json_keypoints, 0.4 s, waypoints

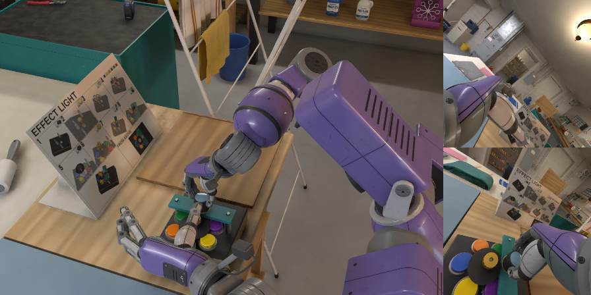R 528 -23 156, 0 -1 -100, 91 -41 1, 33, tips 15 21 124, 24 69 125, 6 70 126, -10 41 66. L 482 253 404, 47 -88 -8, -88 -47 -4, 96, tips 15 12 123, 21 -106 124, 4 -106 125, -13 -107 122. Base. Camera 210 722 986, 26 -72 -64, -94 -33 -1
{"right": {"points": [527.2, -21.7, 276.0, 503.3, -11.8, 155.8, 552.2, -33.5, 156.2], "thumb": [14.9, 21.4, 124.3], "index": [24.1, 69.5, 125.5], "middle": [6.3, 70.2, 125.5], "ring": [-10.3, 40.5, 66.2]}, "left": {"points": [425.2, 358.4, 414.1, 430.5, 225.8, 402.4, 532.8, 280.2, 406.4], "thumb": [15.0, 12.0, 123.1], "index": [21.1, -105.6, 124.2], "middle": [4.0, -106.2, 125.3], "ring": [-12.6, -106.9, 121.5]}, "base": [0.0, 0.0, 0.000]}

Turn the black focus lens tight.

{"right": {"points": [527.5, -22.3, 275.4, 510.9, -15.0, 155.4, 544.8, -30.9, 155.5], "thumb": [15.6, 32.3, 122.1], "index": [23.2, 64.9, 124.2], "middle": [6.4, 65.2, 123.3], "ring": [-10.3, 40.6, 62.4]}, "left": {"points": [425.3, 358.0, 413.9, 430.6, 225.3, 402.1, 532.9, 279.8, 406.2]}, "base": [0.0, 0.1, 0.000]}
